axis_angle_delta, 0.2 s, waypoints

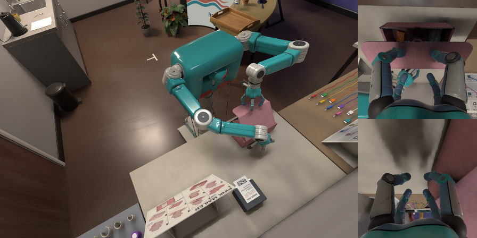R 571 23 63, 3 47 -88, -67 66 33, 40, tips 0 -27 123, 27 0 123, 0 27 123, -27 0 123. L 394 47 221, 22 -2 -98, -66 73 -16, 67, tips 0 40 123, 40 0 123, 0 -40 123, -40 0 123. Base. Camera 765 -564 1035, -53 21 -82, 51 85 -11

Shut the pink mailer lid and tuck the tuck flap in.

right position: -0.4 0.4 -0.2; rotation: 0.69 -0.49 -0.54 0.1; gripper: 4.0; index: 0.0 0.0 0.0; middle: 0.0 0.0 0.0; ring: 0.0 0.0 0.0
left position: -0.3 -0.1 -1.0; rotation: -0.05 -1.00 0.00 7.0; gripper: 6.7; thumb: 0.0 0.0 0.1; index: 0.1 0.0 0.0; middle: 0.0 0.0 0.0; ring: 0.0 0.0 0.0
base: 0.0 0.0 0.0
